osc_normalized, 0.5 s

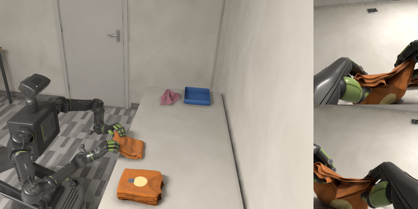R 554 -73 855, 78 54 -31, 36 1 93, 4, tips 16 40 123, 21 59 125, 3 59 125, -13 55 122, -28 56 109. L 552 32 854, 78 -55 -31, -37 0 -93, 2, tips 17 -41 123, 21 -58 126, 3 -58 125, -13 -53 122, -28 -54 109. Base. Camera 909 -1311 1827, -9 88 -47, 99 12 4

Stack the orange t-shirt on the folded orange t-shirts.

[0.066, 0.003, 0.144, 0.001, 0.374, -0.011, 1.00, 0.000, 0.000, 0.000, 0.000, 0.000, 0.000, 0.000, 0.000, 0.000, 0.000, 0.000, 0.000, 0.000, 0.000, 0.000, 0.073, -0.003, 0.143, -0.003, 0.372, -0.004, 1.00, 0.000, 0.000, 0.000, 0.000, 0.000, 0.000, 0.000, 0.000, 0.000, 0.000, 0.000, 0.000, 0.000, 0.000, 0.000, 0.000, 0.000, 0.000]
